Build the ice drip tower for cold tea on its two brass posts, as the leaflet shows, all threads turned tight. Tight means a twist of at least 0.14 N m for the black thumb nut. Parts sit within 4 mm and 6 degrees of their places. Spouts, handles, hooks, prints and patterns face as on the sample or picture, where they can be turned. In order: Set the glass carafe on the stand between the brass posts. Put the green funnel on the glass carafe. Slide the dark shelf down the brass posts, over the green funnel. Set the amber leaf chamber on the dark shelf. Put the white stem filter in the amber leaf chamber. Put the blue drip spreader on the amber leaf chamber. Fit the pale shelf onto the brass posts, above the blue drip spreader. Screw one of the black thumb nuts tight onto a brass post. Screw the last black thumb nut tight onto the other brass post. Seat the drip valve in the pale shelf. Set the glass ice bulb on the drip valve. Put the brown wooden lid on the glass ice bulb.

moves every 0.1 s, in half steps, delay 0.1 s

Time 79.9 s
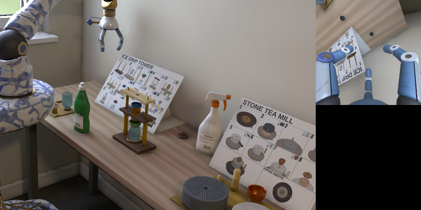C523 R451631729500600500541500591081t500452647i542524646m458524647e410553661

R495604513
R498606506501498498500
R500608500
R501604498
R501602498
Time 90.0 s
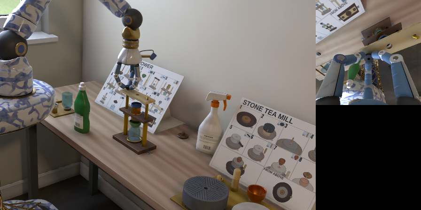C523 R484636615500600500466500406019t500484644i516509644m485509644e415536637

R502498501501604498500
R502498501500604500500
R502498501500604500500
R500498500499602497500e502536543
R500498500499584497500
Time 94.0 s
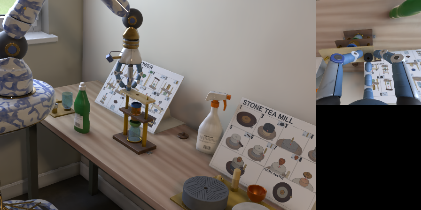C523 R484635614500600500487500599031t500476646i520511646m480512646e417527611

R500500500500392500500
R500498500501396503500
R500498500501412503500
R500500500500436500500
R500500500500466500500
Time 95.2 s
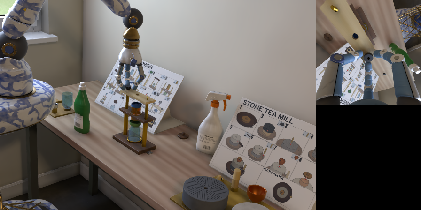C523 R484635614500600500406500533031t500476646i520511646m480512646e418527606

R500500500500522500500i497498501m504498500
R500498500501540498500t500504501i497498501m504498500
R500498500501568498500i496498500m504498500
R500500500498594499500t500504500i497499500m504497500
R500500500498604499500t500502499i497499499m502498499e498502525
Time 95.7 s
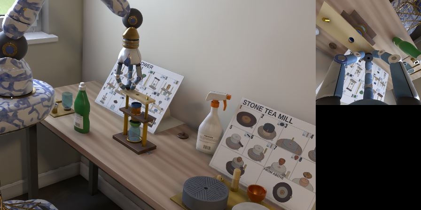C523 R484635614500600500421500561020t500482647i516509647m485509647e417527607

R500500500500608500500t500505498i493497497m505495497
R500500500500608500500t500508496i489495494m509493494
R500500500500608500500t500509496i488494494m511492494
R500500500498608499500i488495494
R500498500498608499500
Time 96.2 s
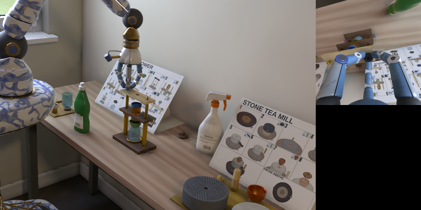C523 R484635614500600500509500600017t500483647i515508646m486509646e417527612

R500498500501608498500
R500498500501608498500m510493494
R500498500500610500500
R500498500498608499500
R500498500499608497500e496506528
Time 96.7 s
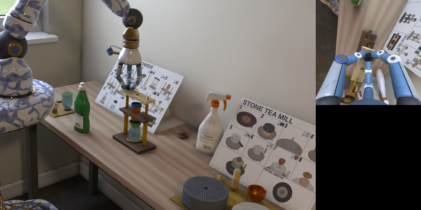C523 R484635614500600500589500545017t500483647i515508646m486509646e417528617

R500498500501608498500
R500498500501608498500
R500498500500608500500
R500498500498610499500
R500498500499610497500
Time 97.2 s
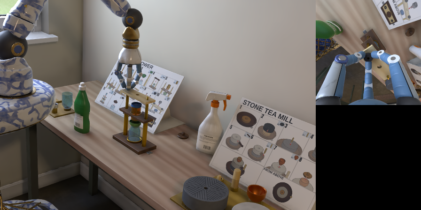C523 R484635614500600500585500448017t500483647i515508646m486509646e416530625

R500498500499608497500
R500498500501608498500e499518540
R500498500501608498500
R500496500499608497500
R500496500498608499500
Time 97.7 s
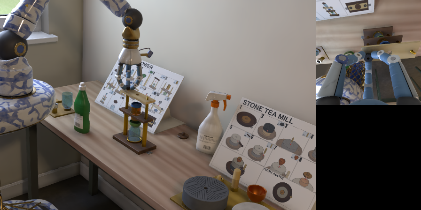C523 R484636614500600500501500400017t500483647i514508646m486509646e415534634

R500498500500608500500t500509496i490495495m510492494
R500498500501610498500
R500496500499608497500
R500496500499608497500
R500496500501604498500
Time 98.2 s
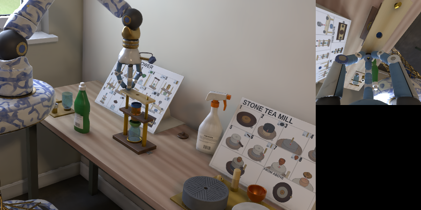C523 R484636614500600500415500447017t500483646i515508646m486509646e416541645

R500496500500586500500
R500498500500564500500e503526527
R500496500500534500500
R500496500
hold
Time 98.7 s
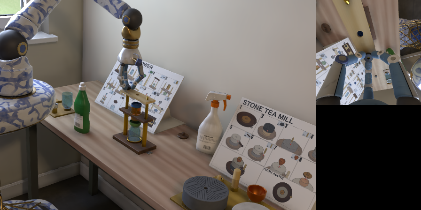C523 R484636614500600500401500513017t500484646i515508647m486509646e416547652

hold
R500496500500496500500t500506497i492496496m508494496
R500496500500490500500t500502499i497499499m503498499
R500496500500478500500t500499500i501500500m499500500
R500498500500462500500t500499500i501500500m499501500
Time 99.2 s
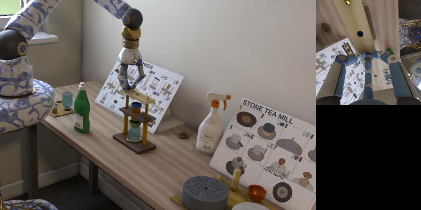C523 R484636614500600500400500510018t500483647i515509647m485509647e416547652

R500498500500434500500t500498500i502500500m499501500
R500500500499406502500t500498499i502501499m499501499
R500500500499394502500t500495499i505502499m496503499
R500500500499392502500t500495500i504502500
R498500499502392501500m497502500e496474463
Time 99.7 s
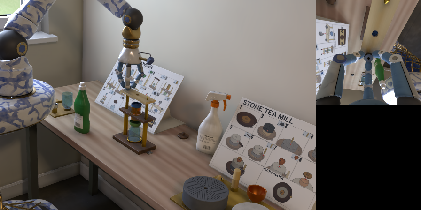C523 R484636614500600500416500445025t500480646i518510646m483510646e416541644

R500498500502392501500i501501500
R500498500499392502500
R500500500499390502500
R500500500501392503500
R501500498502392501500
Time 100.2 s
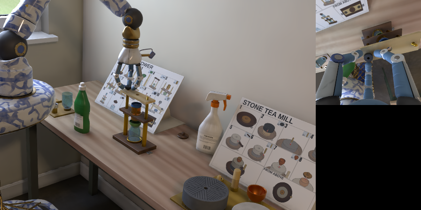C523 R484635614500600500503500400031t500476646i521512646m480512646e415534634

R500500500500394500500
R500500500499394502500
R500500500499390502500
R500500500501392503500
R498500499501392503500e502492477
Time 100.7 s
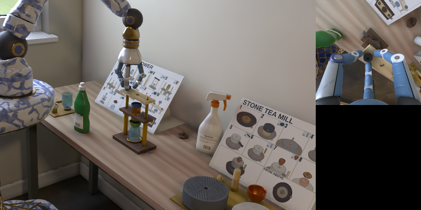C523 R484636614500600499586500449032t500476646i521512646m480512646e416530624

R500500500502390501500
R500500500502392501500
R500500500499392502500
R500500500499392502500
R500498500500392500500
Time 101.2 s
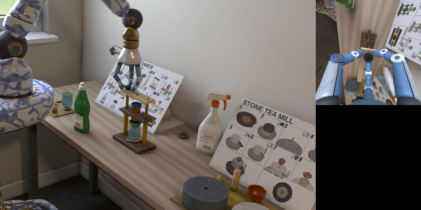C523 R484636614500600500593500537032t500476646i521512646m480512646e416528618

R500498500502392501500
R500500500501392503500
R500500500499390502500
R500500500500392500500
R500500500500392500500e501498490
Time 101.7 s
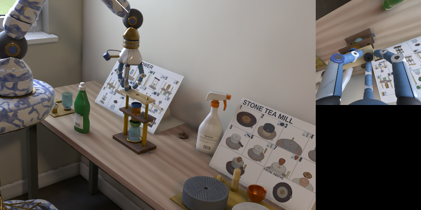C523 R484635614500600500507500600032t500476646i521512646m480512646e417527612

R500500500500392500500
R500500500501392503500
R500500500501394503500
R500500500500414500500
R497500501500438500500
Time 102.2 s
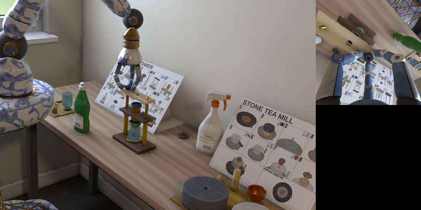C523 R484635614499600500419500559032t500476646i521512646m480512646e418527607

R498500499500466500500
hold
hold
R500498500500504500500t500502500i498499500m501499500
R500500500500508500500t500505500i496498500m503498500
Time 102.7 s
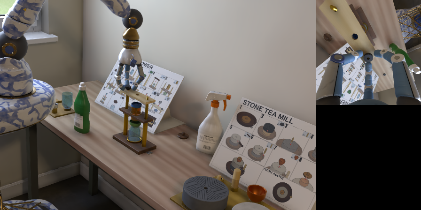C523 R484635614500600500406500533032t500476646i521512646m480512646e418527606

R500500500500522500500i496498500
R500500500500540500500t500505500i496498500m503498500
R502500501501568498500t500505500i496498500m503498500
R500500500501594498500t500505500i496498500m503498500
R500498500500606500500t500499500i499500500m504498500
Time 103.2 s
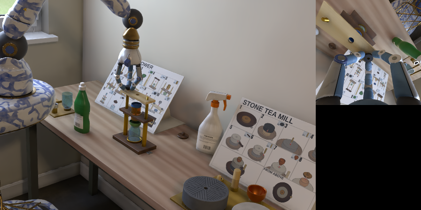C523 R484635614500600500421500561021t500482647i517509647m483510646e418527607

R500500500500608500500m504498500
R500500500498608499500t500505498i495498498m503498498
R498500499498608499500t500509497i490495496m506496497
R500500500500608500500t500511496i487493494m510493494
R500498500501608498500m511493494e498504525
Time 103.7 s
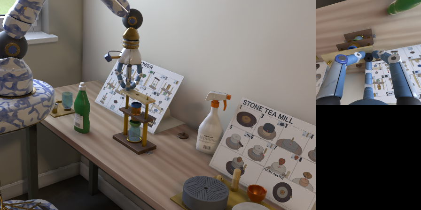C523 R484636614500600500509500600019t500483647i516508647m485509647e417527612

R500498500501610498500
R499498502500608500500
R500500500500610500500i489494494
R500498500498608499500
R500498500499608497500
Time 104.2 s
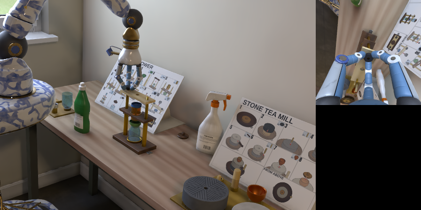C523 R484636614500600500589500545017t500484647i515508647m486509646e417528618

R502498501501608498500
R500498500501610498500
R502498501498610499500
R500498500498610499500e497512537
R500498500501608498500
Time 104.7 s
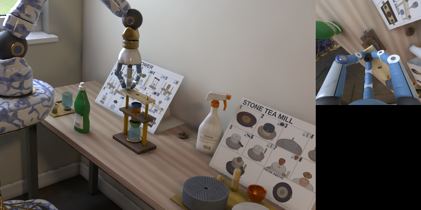C523 R484636614500600500585500448017t500483647i515508646m486509646e416530624

R500498500501606498500
R500498500499608497500
R500498500498608499500
R500496500501608498500
R501498498501610498500
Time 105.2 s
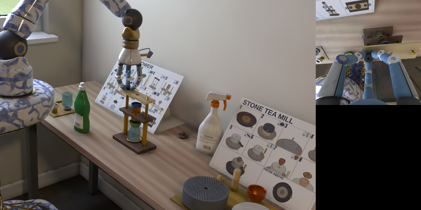C523 R484636614500600500501500400017t500484647i515508647m486509646e416534634

R501498498498608499500e500528547
R500496500498606499500t500510495m511495494
R500496500499608497500
R500498500501608498500
R500496500500604500500
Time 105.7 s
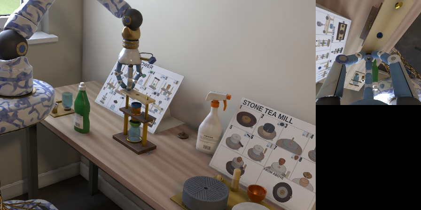C523 R484636614500600500415500447018t500484647i515509647m486510646e416541645

R500496500500588500500
R498496499500564500500
R498496499500534500500i487495494m509493495
Rt499508497i489496495m508494496
Rt499507497i490496495m507495496
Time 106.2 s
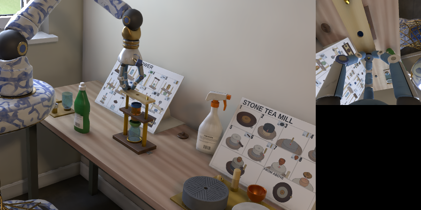C523 R484636614500600500401500513018t500484646i516509647m486510646e417547651

hold
Rt500505497i493497497m505497497
R500496500500496500500t500502499i498499499m502499499
R500496500500490500500t500499500i501500500m499500500
R498498499500478500500t500499500i501501500m499501500
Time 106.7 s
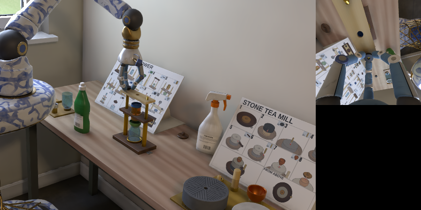C523 R484636614500600500401500511019t500483647i516510647m485510647e417547651

R498498499500464500500t500498500i501501500m499501500e496492492
R500498500500434500500t500498500i502501500m498501500
R500500500499406502500t500494500i505502500m495503500
R500500500499394502500t500495500i504502500m496502500
R501500498500394500500m497501500
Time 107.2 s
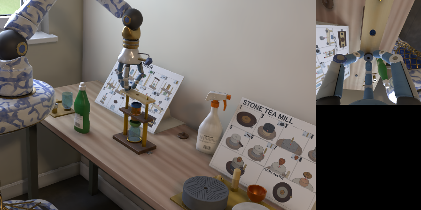C523 R484636614500600500411500454028t500478647i519511647m481512647e416543647

R500500500500392500500
R500500500499390502500
R500500500499392502500e500480464
R500498500501392503500
R500498500501390503500
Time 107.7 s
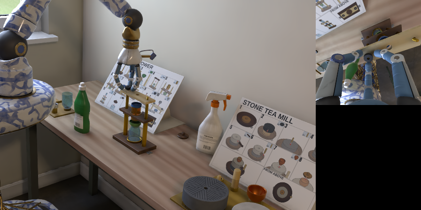C523 R484636615500600500492500400032t500476647i521512647m480512647e415535636

R500500500502392501500
R500500500502390501500
R498500499499392502500
R500500500499392502500
R500500500501392503500e504492478
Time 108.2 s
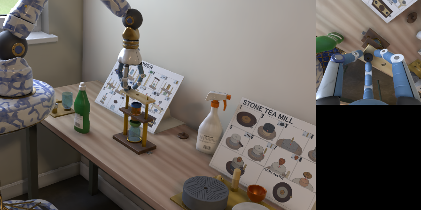C523 R484636614500600500581500441032t500476647i521512647m479512647e416531626

R501500498502392501500
R500500500500390500500
R500500500500392500500
R500500500499392502500
R500500500501392503500
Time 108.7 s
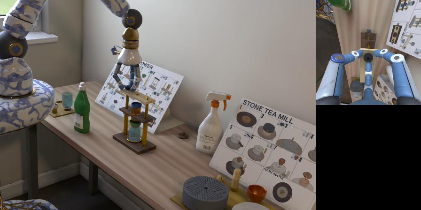C523 R484636614500600500593500537032t500476647i521512647m479512647e416528619

R500498500501392503500
R500500500500390500500
R500500500500392500500
R500500500499390502500
R500500500499392502500
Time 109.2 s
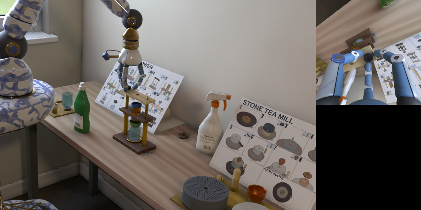C523 R484636614500600500516500599032t500476647i521512647m479512647e417527612

R500500500502394501500e502500488
R500500500502392501500
R500500500500392500500
R500500500500394500500
R500500500500414500500
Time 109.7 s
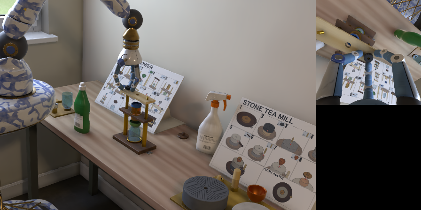C523 R484636614500600500425500567032t500476647i521512647m479512647e418527608

R500498500500436500500
R498498499500466500500
R498500499500488500500
R500500500
hold
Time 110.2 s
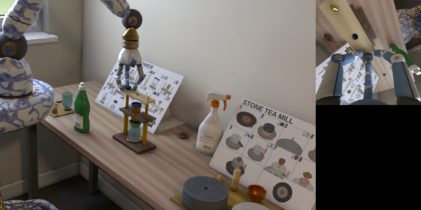C523 R484636614501600500405501532032t500476647i521512647m479512647e418527606

Rt500504500i497498500m502498500
R500500500500504500500t500506500i495497500m504497500
R500500500500508500500t500506500i495497500m504497500
R500500500500522500500t500506500i494497500m505498500
R500500500500540500500t500506500i494497500m505498500
R500500500500568500500t500500499i498499499m505497500
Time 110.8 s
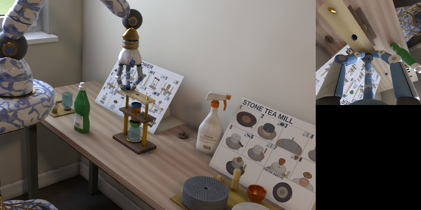C523 R484636614501600500407501537022t500482647i517510647m483510647e418527606

R500500500500594500500t500503499i495498498m502498499
R500500500500606500500t500507496i491495495m506496496
R500500500500608500500t500511496i487494494m509494494
R500500500500608500500t500511495i486493493m510493494
R500498500498610499500
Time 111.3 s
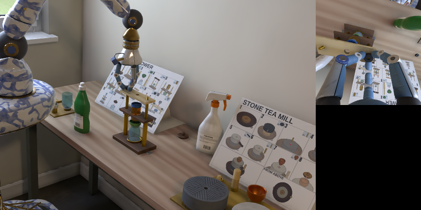C523 R484636614500600500459500591018t500483647i515508647m485509647e418527610

R500498500499608497500
R500500500499610497500e495502526
R500498500501608498500
R502498501500606500500
R500498500500608500500
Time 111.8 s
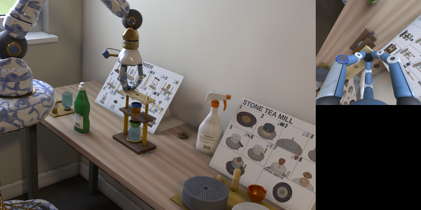C523 R484636614500600500564500577017t500484647i515508647m486509646e417528615

R500498500499610497500
R500498500499608497500
R502498501501606498500
R502498501500606500500
R500498500500608500500e497510533
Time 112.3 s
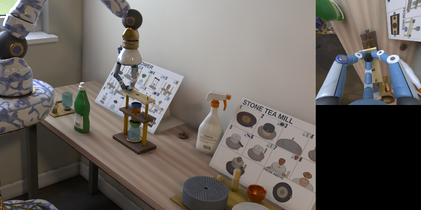C523 R484636614500600500599500486017t500484647i515508647m485508646e416529621

R500498500499610497500
R500498500499608497500
R501498498501608498500
R501498498501608498500
R500498500498610499500
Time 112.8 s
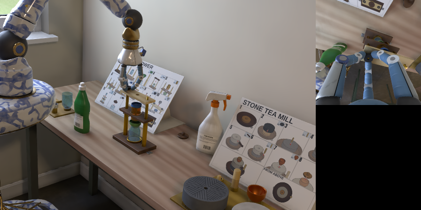C523 R484636614500600500541500409017t500484647i514508647m485508646e416532630

R500496500498608499500
R500498500501608498500e499524544
R500498500501608498500
R500496500498608499500
R500496500498610499500
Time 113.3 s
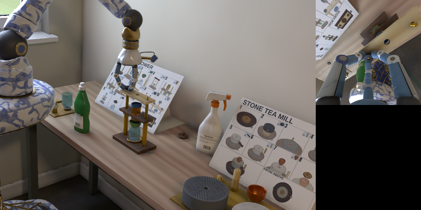C523 R484636614500600500444500417017t500484647i514508647m485509646e416538640

R500498500501610498500
R500496500501604498500
R500496500500584500500
R500496500500562500500
R500496500500534500500
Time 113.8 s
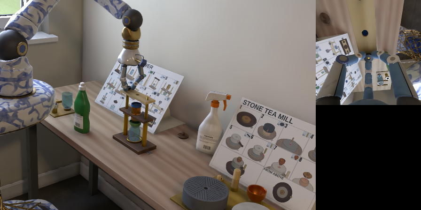C523 R484636614500600500400500498017t500484647i515508647m485509646e417546650

hold
hold
R500496500498496499500t500507497i490495495m508494496
R500496500500490500500t500502499i497498499m503498499
R498496499500478500500t500499500i501500500m499500500
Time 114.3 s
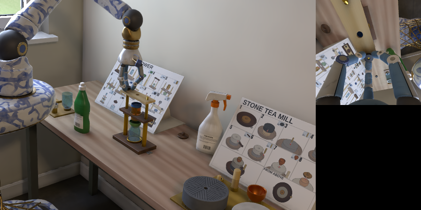C523 R484636614500600500401500512017t500484647i515509647m485509647e417547652

R498498499500462500500t500499500i501500500m499501500
R499498502500434500500t500498499i502500499m499501499
R500498500499408502500t500498499i502501499m498502499
R501500498499394502500t500495500i505503500m496503500e497472465
R501500498501390503500t500495500i505503499
